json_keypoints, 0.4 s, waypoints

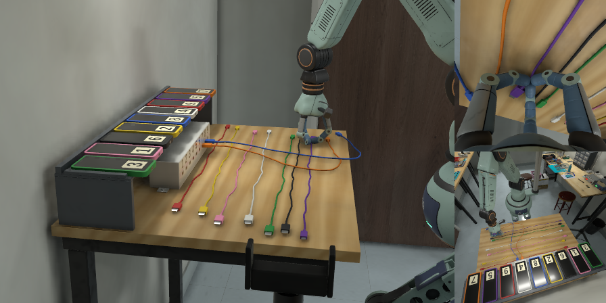R 327 -261 1, 0 -5 -100, 100 -1 0, 3, tips 0 -9 134, 9 5 134, -8 5 134. Base. Camera 321 1302 474, 15 -94 -31, -99 -16 1
{"arm": {"points": [327.4, -254.3, 120.5, 316.1, -260.8, 0.7, 338.7, -261.0, 0.7], "thumb": [0.0, -9.2, 133.7], "index": [8.6, 4.9, 133.6], "middle": [-7.7, 4.5, 134.1]}, "base": [0.0, 0.0, 0.000]}

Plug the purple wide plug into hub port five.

{"arm": {"points": [327.4, -254.4, 116.3, 312.1, -260.7, -3.5, 341.8, -261.0, -3.6], "thumb": [0.0, 8.1, 119.5], "index": [-12.8, -7.7, 112.3], "middle": [14.8, -8.0, 111.9]}, "base": [0.3, 0.0, 0.000]}
